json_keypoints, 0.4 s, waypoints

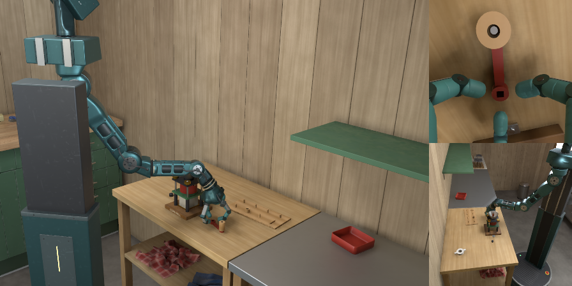R 215 -486 861, -1 -1 -100, -5 100 -1, 41, tips 0 -29 137, 25 14 136, -25 15 136. Base. Camera -1406 -672 1766, 94 11 -33, 12 -99 2
{"arm": {"points": [215.4, -485.7, 981.1, 216.1, -516.8, 861.3, 213.2, -456.0, 861.0], "thumb": [0.0, -28.6, 136.5], "index": [24.8, 14.3, 136.1], "middle": [-25.1, 14.5, 136.2]}, "base": [0.0, 0.0, 0.000]}

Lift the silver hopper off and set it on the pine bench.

{"arm": {"points": [215.7, -485.6, 1000.3, 216.3, -516.5, 880.4, 213.4, -455.8, 880.2], "thumb": [0.0, -29.6, 136.5], "index": [25.8, 15.0, 136.2], "middle": [-26.2, 15.1, 136.2]}, "base": [0.1, 0.0, 0.000]}
